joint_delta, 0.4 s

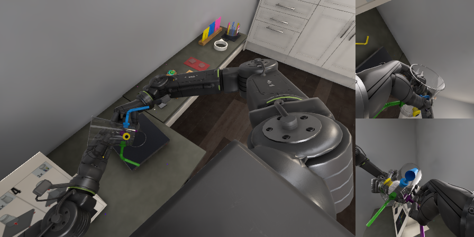R joints 52 55 -77 95 -18 54 118, 415 -93 259, -48 72 -51, 50 70 51, 0, tips 14 32 89, 16 45 91, 6 38 53, -8 36 47, -18 35 42. L joints 44 41 -89 128 -41 -39 -137, 405 -59 308, 23 -90 38, -79 6 61, 58, tips 17 2 105, 18 -69 106, 3 -68 106, -11 -66 102, -23 -69 92. Torso joints 803. Base. Head -41 54. Camera 108 -49 703, 44 -38 -81, -66 -75 0

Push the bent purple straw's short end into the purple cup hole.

R501484500473499512495501t503512495i503488490m500500500r500500500l500500500 L499497499496498494496485t491456494i499522495m501508498r500503500l500500500 B500500500 E501500
